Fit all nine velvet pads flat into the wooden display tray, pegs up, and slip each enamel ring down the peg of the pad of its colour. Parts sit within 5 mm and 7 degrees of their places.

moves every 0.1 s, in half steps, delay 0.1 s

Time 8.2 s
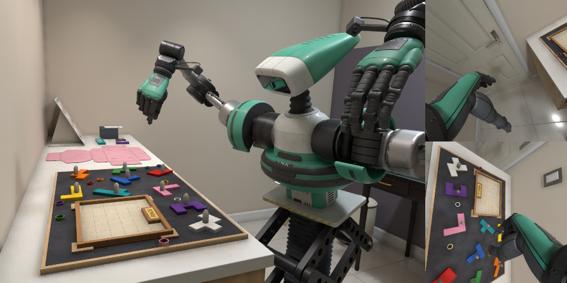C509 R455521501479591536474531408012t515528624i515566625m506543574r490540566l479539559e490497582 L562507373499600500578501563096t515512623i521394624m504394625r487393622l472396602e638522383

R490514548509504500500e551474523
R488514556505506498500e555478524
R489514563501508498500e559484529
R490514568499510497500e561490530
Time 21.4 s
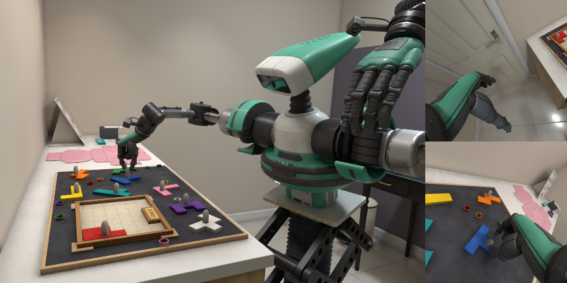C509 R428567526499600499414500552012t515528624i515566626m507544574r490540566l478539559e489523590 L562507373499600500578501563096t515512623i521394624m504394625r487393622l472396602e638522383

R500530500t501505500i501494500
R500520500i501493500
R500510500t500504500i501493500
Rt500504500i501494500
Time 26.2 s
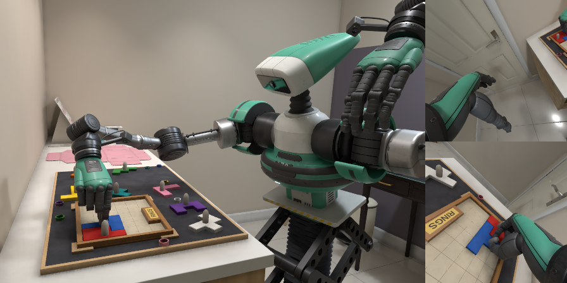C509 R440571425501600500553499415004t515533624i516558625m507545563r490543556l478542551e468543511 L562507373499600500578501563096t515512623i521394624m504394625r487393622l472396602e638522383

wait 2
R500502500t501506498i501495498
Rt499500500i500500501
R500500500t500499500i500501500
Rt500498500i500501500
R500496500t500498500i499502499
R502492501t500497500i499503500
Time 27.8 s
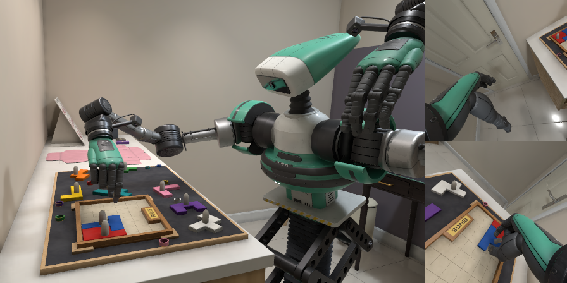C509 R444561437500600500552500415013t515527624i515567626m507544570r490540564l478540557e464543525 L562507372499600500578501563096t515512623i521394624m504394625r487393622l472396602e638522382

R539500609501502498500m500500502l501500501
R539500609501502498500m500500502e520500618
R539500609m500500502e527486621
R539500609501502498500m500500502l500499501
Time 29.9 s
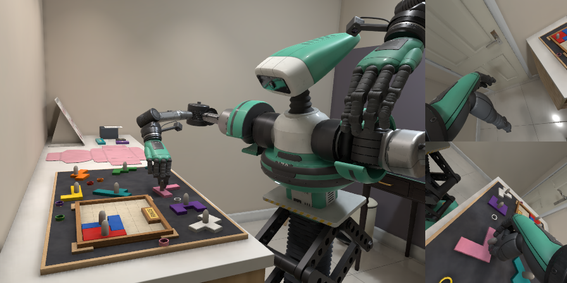C509 R464572495500600500547500412009t515529624i515564626m506543574r490540566l478539560e487524589 L562507373499600500578501563096t515512623i521394624m504394625r487393622l472396602e638522383

Rt500504500i501494500
Rt500502500i500497500
R500500500t500504499i500495498m500500499
Rt501508497i501491496m500500497r500500497l501501498
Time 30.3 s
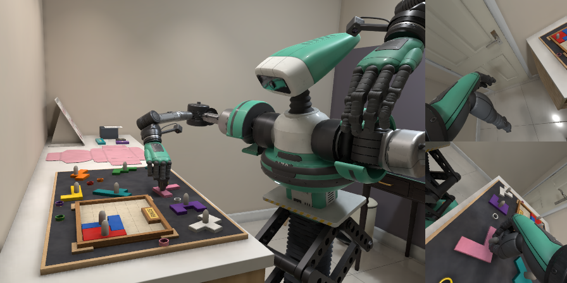C509 R464573495500600500547500412004t515532625i516560626m506543574r490540566l478539560e487524589 L562507373499600500578501563096t515512623i521394624m504394625r487393622l472396602e638522383

Rt501512496i502488495
R500496500i502489496m500500497r500500497l501501497
R498482495500508500500m500500497r500500497l501500497
R493462490500520500500m500500497
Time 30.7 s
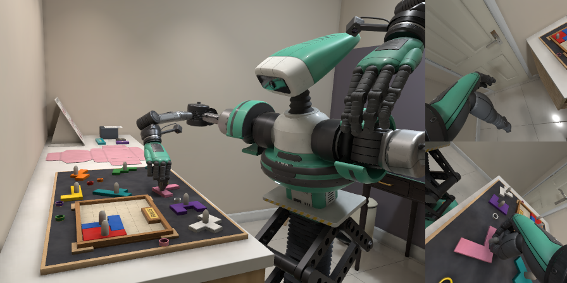C509 R464573495500600500547500412003t515533624i516558625m506544571r490540563l479540557e487524589 L562507373499600500578501563096t515512623i521394624m504394625r487393622l472396602e638522383

R487438481500540500500m500500497r500500497l500500498
R480426471500558500500m500500497r500500497l500500498
R475442463500572500500
R472466459500578500500m500500497r500501497l500501498
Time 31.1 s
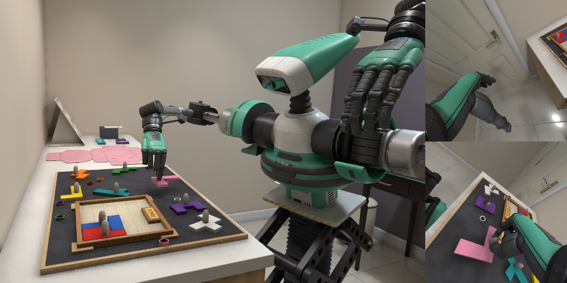C509 R462562491500600500523500403003t515533624i516558625m506544568r490540560l479540554e488522589 L562507373499600500578501563096t515512623i521394624m504394625r487393622l472396602e638522383

R470486458500580500500
R471496456500580500500t502512497m500500497l500501498
R471500456499580502500
R468500455499582502500m500501498r500501499l500501499e447570428
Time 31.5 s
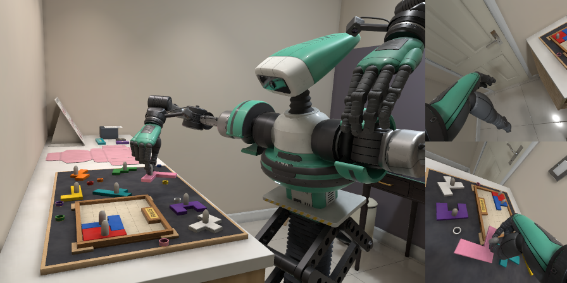C509 R456558482501600500468501405003t515533624i516558625m506544565r490541557l478541552e483529585 L562507373499600500578501563096t515512623i521394624m504394625r487393622l472396602e638522383

R468504455499582502500
R468508455502580501500
R470526460502572501500r500501499
R475542467502562501500
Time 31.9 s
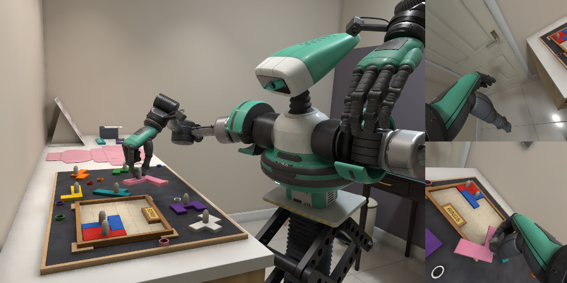C509 R449558473501600499421500439003t515533624i516558625m507545563r490542557l478542551e472543568 L562507373499600500578501563096t515512623i521394624m504394625r487393622l472396602e638522382

R483546479502544501500
R490536489502526501500
R495522496
hold
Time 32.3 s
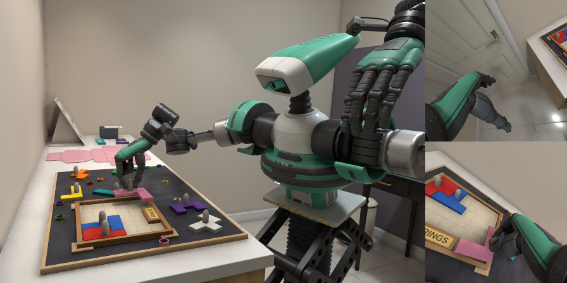C509 R445566468501600499405500468003t515533624i516558625m507545563r490542556l478542551e469549557 L562507372499600500578501563096t515512623i521394624m504394625r487393622l472396602e638522382

R502500501
hold
hold
hold
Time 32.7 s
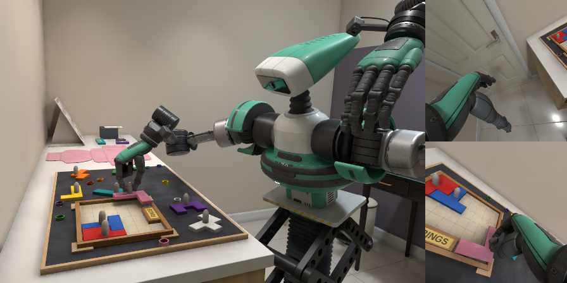C509 R445567468500600499405500469003t515533624i516558625m507545563r490542556l478542551e469550556 L562507373499600500578501563096t515512623i521394624m504394625r487393622l472396602e638522382

R499500502499508497500
R499502502498514495500
R499504502498510495500
R500506500
R500508500
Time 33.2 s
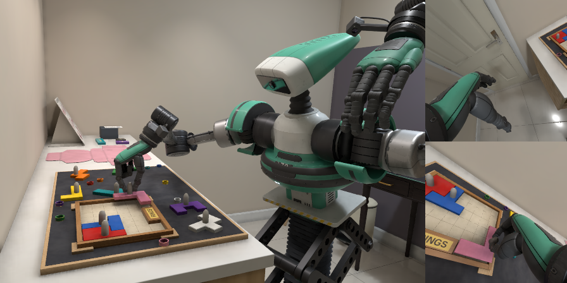C509 R445568468503600498403502475003t515533624i516558625m507545563r490542556l478542551e469550555 L562507373499600500578501563096t515512623i521394624m504394625r487393622l472396602e638522382

R500510500
R500512500
R500514500
R502512501
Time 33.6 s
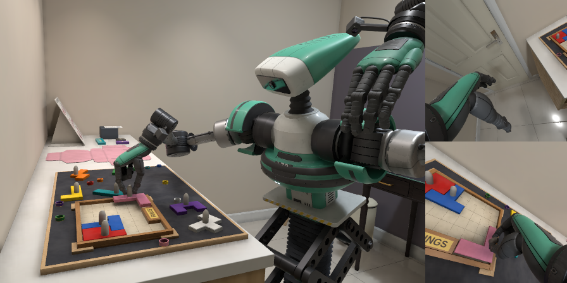C509 R445570468503600498403503475003t515533624i516558625m507545563r490542556l478542551e469551556 L562507373499600500578501563096t515512623i521394624m504394625r487393622l472396602e638522382

R504508502500502500500
R504504502
R502504501t503512496i501490497
hold
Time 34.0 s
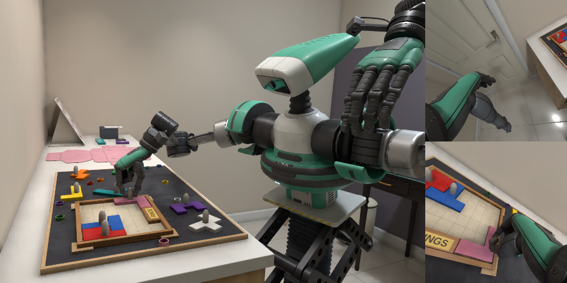C509 R445572468503600498403503476003t515533624i516558625m507545563r490542556l478542551e470551556 L562507373499600500578501563096t515512623i521394624m504394625r487393622l472396602e638522382

hold
Rt502509498i501492498
Rt500503499i500497499
R500500500t500499500i500501500
Rt500499500
R500498500t500498500i500502500
R500492500t500498500i499502500
R500478500t500495500i499506500m500500502r500499501l500499501
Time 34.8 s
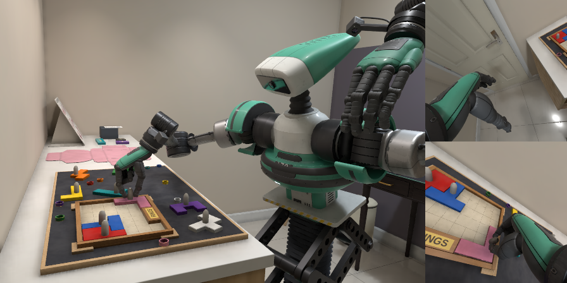C509 R445572468503600498403503476007t515531624i516561626m507545563r490542556l478542551e470551556 L562507373499600500578501563096t515512623i521394624m504394625r487393622l472396602e638522382

R499466502t500496500m500500504r500497503l500500503
R498460505t500498500m500500505r500498506l501498505
R490464513500502500500m500497505l500499503
R473476532501506503500m500498505r500500503l501497504e503478523
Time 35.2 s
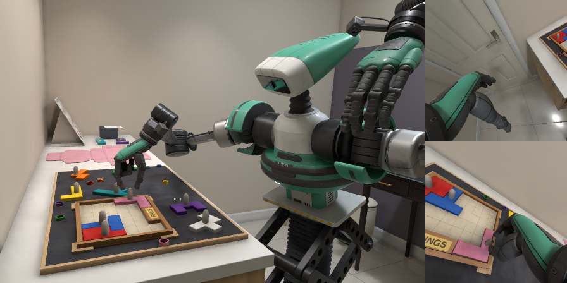C509 R445565469503600498403503476013t515527624i515566626m507545567r490540560l478540555e469550555 L562507373499600500578501563096t515512623i521394624m504394625r487393622l472396602e638522382

R455490552501510503500m500500505r500500502
R445500565501512503500r500500502l501499503
R445504565501510503500m500500502r500500502
R456506548502508505500m499500502r500500502
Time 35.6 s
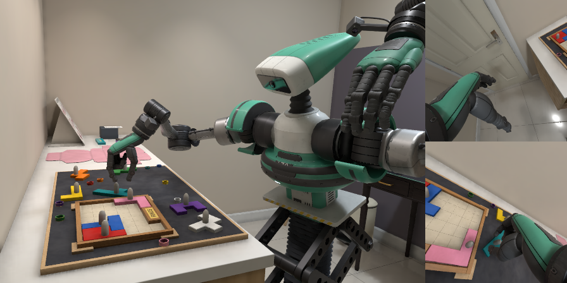C509 R435563480501600499402501482013t515528624i515567626m507544572r490540563l479538558e471546563 L562507373499600500578501563096t515512623i521394624m504394625r487393622l472396602e638522383

R474508528r500500502l500501501
R491506511
hold
hold
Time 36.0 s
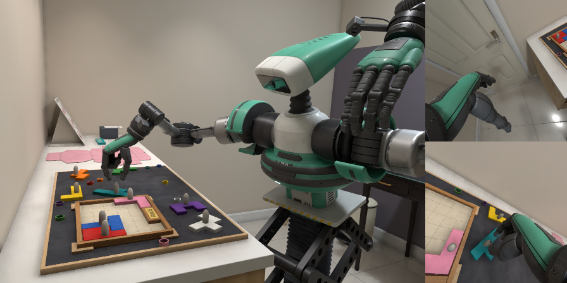C509 R430565485500600499401500485012t515528624i515567626m506543574r490540566l479539559e473543569 L562507373499600500578501563096t515512623i521394624m504394625r487393622l472396602e638522383

R500508500
R500518500
R500530500
R502534501t500503500i500496500
R502530501t500505500i500494500
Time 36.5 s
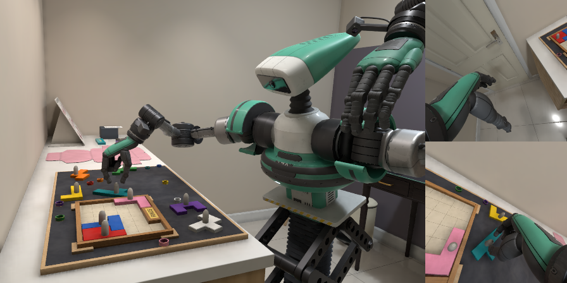C509 R430568485500600500401499485012t515528624i515567626m506543574r490540566l479539559e474544569 L562507373499600500578501563096t515512623i521394624m504394625r487393622l472396602e638522383

R500522500i501494500
R500512500t500504500i501493500
R500504500t500504500i501494500
Rt500501500i500498499
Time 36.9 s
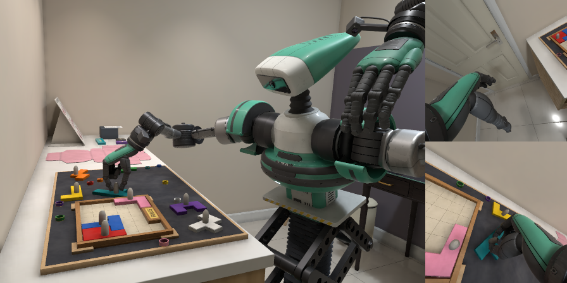C509 R430573485500600500401499485005t515532624i516561626m506543574r490540566l479539559e474545570 L562507373499600500578501563096t515512623i521394624m504394625r487393622l472396602e638522383

Rt501505499i501494498m500500499
Rt501509497i501490496m501500497r500500497l500500497
Rt501512496i502488496l501500497
R501496498m500500497
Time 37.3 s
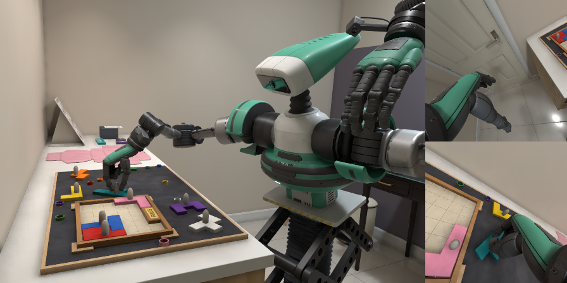C509 R430573485500600500401499485004t515533625i516559626m506544573r490540565l479539559e474545571 L562507373499600500578501563096t515512623i521394624m504394625r487393622l472396602e638522383

R504482495500492500500t501512496i502488496m500500497r500500497l501501498
R509464491500480500500m500500497l500500498
R514440482500462500500m500500497r500500497l500500498
R523426473500444500500m500500497r500500497l500500498
